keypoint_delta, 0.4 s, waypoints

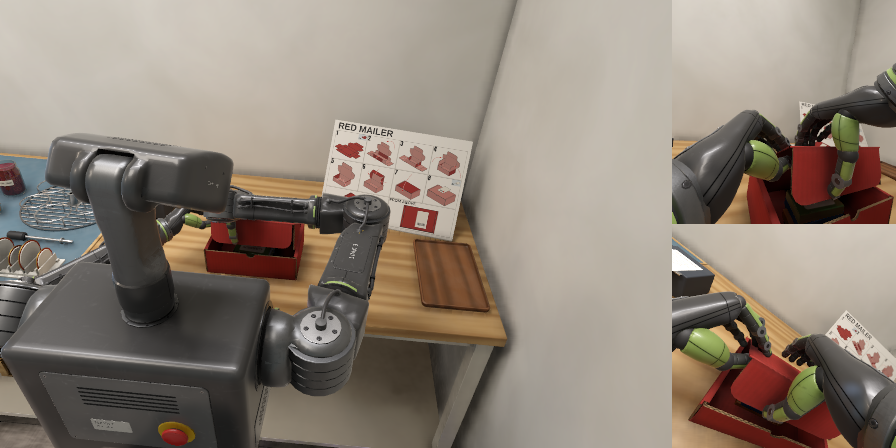R -200 641 896, 3 96 29, 9 -29 95, 80, tips 16 -3 124, 21 92 125, 4 92 125, -13 92 121, -28 94 108. L -248 633 913, 88 37 30, 2 61 -79, 2, tips 15 -35 124, 21 -50 125, 5 -54 124, -12 -59 121, -27 -51 109. Base. Camera 1587, 4 57 82, 100 -7 0

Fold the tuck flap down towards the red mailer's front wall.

R502501509500496508497509481t500506501m500499500r500501500l499501500 L500501500499498502499503495t514471488i499506497m499511493r500505498l500500500 B500500500
